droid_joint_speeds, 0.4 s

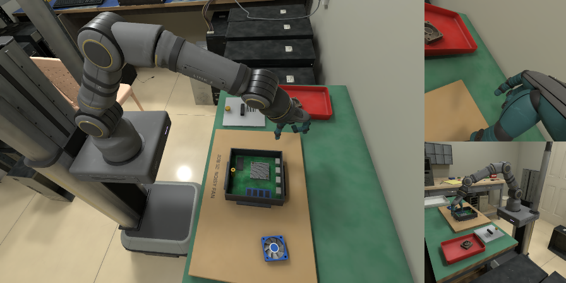R joints 4 28 -3 86 26 33 -38, 606 -9 105, 0 0 -100, 97 25 0, 44, tips 12 1 104, 13 78 105, 5 36 62. Torso joints 511. Base. Camera 474 -395 574, -15 60 -79, 99 10 -11

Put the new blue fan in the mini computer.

[0.65, 0.06, 0.05, -0.09, 0.26, 0.25, -0.61, 0.46, 0.000, 0.000, 0.000, 0.000, 0.000, 0.000, 0.000, 0.000, 0.000, 0.000, 0.000, 0.000, 0.000]
